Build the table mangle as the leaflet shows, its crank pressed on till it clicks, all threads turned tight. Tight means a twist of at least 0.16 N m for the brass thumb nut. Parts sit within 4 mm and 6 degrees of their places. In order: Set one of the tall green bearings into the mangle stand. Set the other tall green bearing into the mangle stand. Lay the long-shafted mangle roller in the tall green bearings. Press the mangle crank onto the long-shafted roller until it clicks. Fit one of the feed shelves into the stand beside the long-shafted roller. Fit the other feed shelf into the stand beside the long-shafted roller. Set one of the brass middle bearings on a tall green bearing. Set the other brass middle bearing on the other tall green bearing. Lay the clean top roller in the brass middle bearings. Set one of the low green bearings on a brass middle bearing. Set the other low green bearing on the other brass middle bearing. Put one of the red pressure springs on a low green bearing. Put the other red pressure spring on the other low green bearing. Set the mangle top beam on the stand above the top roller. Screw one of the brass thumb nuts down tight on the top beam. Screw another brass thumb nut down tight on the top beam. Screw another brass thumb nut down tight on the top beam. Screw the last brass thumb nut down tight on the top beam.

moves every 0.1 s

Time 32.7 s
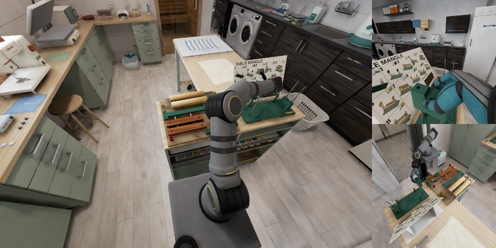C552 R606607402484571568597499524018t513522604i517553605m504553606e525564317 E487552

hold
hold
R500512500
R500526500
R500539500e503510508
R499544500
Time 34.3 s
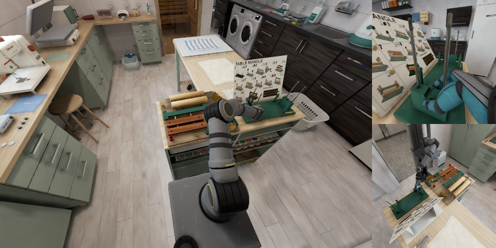C552 R606649403484571568597499525018t513522604i517553605m504553606e527582329 E487552

R500500499
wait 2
Rt500511497i500493498m500496498
Rt499500500i500499500m500499500
Rt500499500i500501500m500501500
Rt500499500i500502500m500502500
Rt500498500i500502500m500502500
Rt500498500i500503500m500503500
R500500500t500495500i500506500m500507500
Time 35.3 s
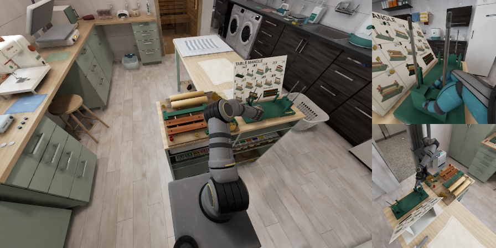C552 R606649402484571568597499524024t513519604i517556606m503556606e527582329 E487552

Rt500497500
Rt500499500m500504500
hold
R500493500m500500499
R500480500
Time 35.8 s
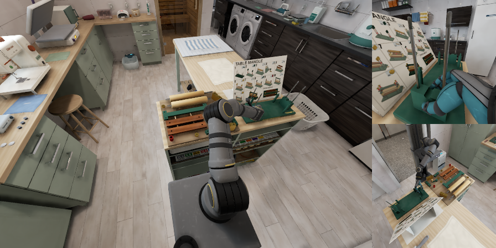C552 R606649402484571568597499524032t513517604i517562606m503562606e527582329 E487552

R500465500e499477490
R500452500e499470485
R499445500
R500442500
R500441500
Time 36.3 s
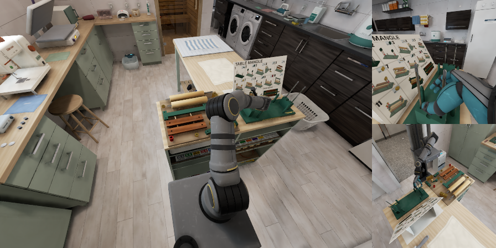C552 R605629402484571568597499524032t513517604i517562606m503562605e527569322 E487552

R501442501e497480484
R500446500
R500454500
R500467500
R500483500
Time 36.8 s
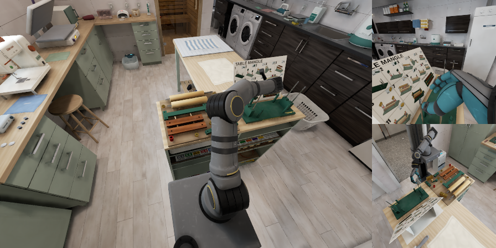C552 R606607402484571568597499524032t513517604i517562606m503562605e526562316 E487552

hold
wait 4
R500500501
hold
hold
hold
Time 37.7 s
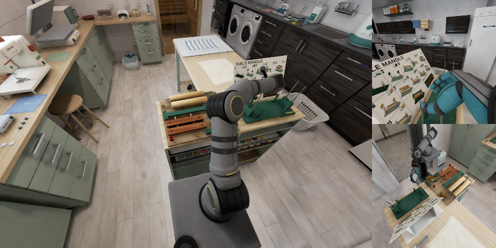C552 R606604403484571568597499524032t513517604i517562606m503562605e526562316 E487552

R486504501498496498500t500497500i500502499m500502500
R470508502496491496500t500492500i500508499m500508500
R450512503494485494500t500487500i500513500m500513500
R437515503492481492500e477488482
R428517503491478491500e475489481
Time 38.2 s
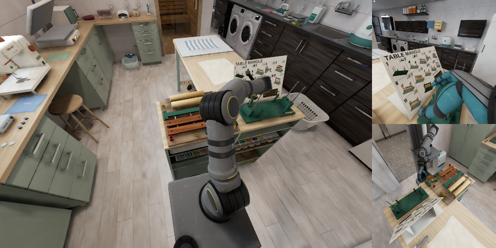C552 R587609403478578558590493543055t513506605i517574606m503574605e520558311 E487552

R426518504490477490500m500502500
R425518504490477490500
R425519504490477490500
R425519504491477491500
R425519504491477491500e477503492
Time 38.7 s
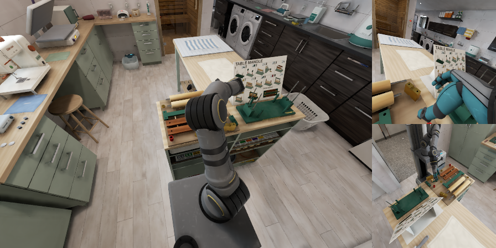C552 R552618404474589537567490573058t513504604i517575606m503575605e511555304 E487552

R425518504491477490500
R424519504492477490500
R424519504493476490500
R425519504495475490500
R424519503495475490500e479513499
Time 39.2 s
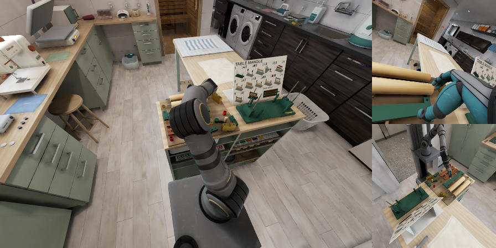C552 R521627405479596519537490592058t513504604i517575606m503575605e501558301 E487552

R424519503495475490500e476517501
R424519503495475489500e475521503
R424519504496475489500e478523505
R425519503496476490500e479526507
R427518503496477490500
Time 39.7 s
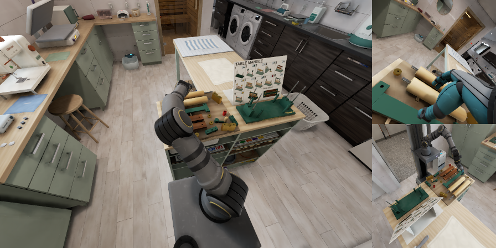C552 R483637406493600504493496600058t513504604i517575606m503575605e490568303 E487552

R438515502496480492500
R452512502497484494500
R473507501499491497500
R489503500500496499500
hold
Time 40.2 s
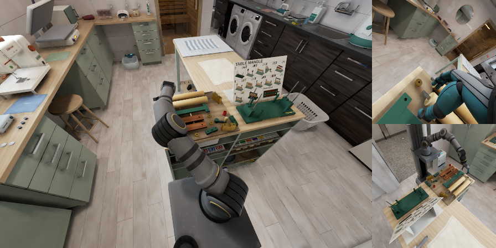C552 R466641407500600500475500597058t513504604i517575606m503575605e486577306 E487552

hold
hold
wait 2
R502498501
hold
hold
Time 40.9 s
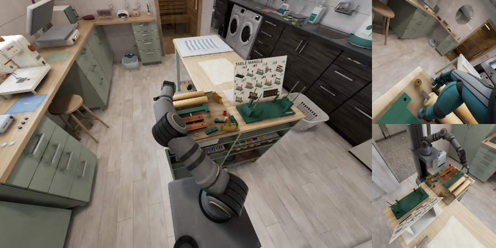C552 R467641407500600500475500597058t513504604i517575606m503575605e486577306 E487552

hold
B501499500
B504494500
B511483500
B520471500
B527461500
